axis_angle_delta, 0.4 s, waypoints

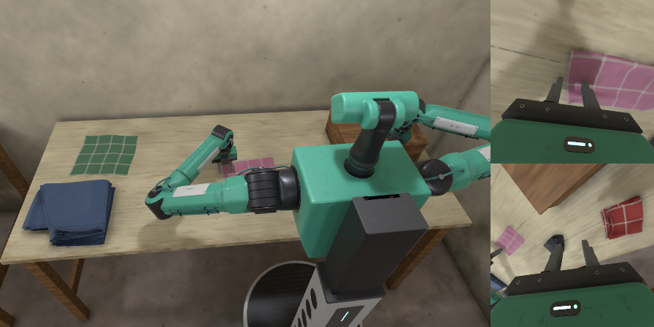R 373 -288 237, 10 22 -97, -41 -88 -24, 39. L 503 329 27, 0 -4 -100, 6 -100 4, 38. Base. Camera -503 401 1169, 67 -11 -74, -12 -99 3

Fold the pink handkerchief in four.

right position: -2.5 -5.9 1.5; rotation: -0.43 0.20 0.88 8.2
left position: 0.0 -0.1 -1.8; rotation: -0.10 -0.97 -0.23 0.1
base: 0.0 0.0 0.0
